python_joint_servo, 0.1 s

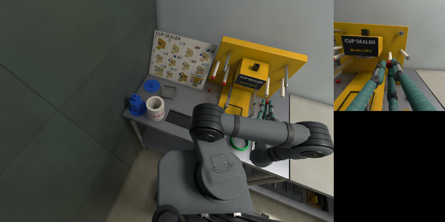R joints -11 115 79 112 62 113 -92, 417 -359 194, 92 -40 1, -28 -64 72, 19. Torso joints 826. Base. Head -1 60. Camera 6 170 843, 50 -1 -87, -2 -100 0
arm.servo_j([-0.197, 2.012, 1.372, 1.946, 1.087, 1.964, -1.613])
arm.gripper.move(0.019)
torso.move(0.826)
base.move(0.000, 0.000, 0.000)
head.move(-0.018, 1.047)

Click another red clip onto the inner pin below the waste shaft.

arm.servo_j([-0.161, 1.902, 1.413, 1.925, 1.163, 1.979, -1.636])
arm.gripper.move(0.000)
